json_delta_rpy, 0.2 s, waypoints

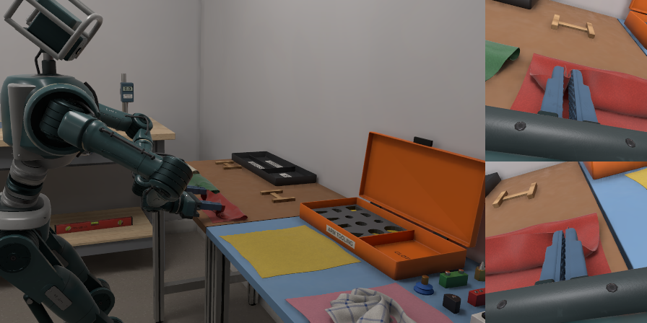R 498 -131 39, 98 0 -19, 0 -100 -1, 2. L 501 33 44, 98 -1 -18, -1 -100 0, 8. Base. Camera 0 -1504 526, 38 90 -23, 92 -38 3

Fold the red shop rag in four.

{"right": {"position": {"x": 21.5, "y": -1.1, "z": 18.7}, "rotation": {"roll": -0.1, "pitch": 3.6, "yaw": 0.0}, "grip": 0.00}, "left": {"position": {"x": 19.8, "y": 0.4, "z": 17.7}, "rotation": {"roll": 0.3, "pitch": 3.5, "yaw": 0.0}, "grip": 0.04}, "base": {"forward": 0.1, "left": 0.0, "turn_left": 0.0}}
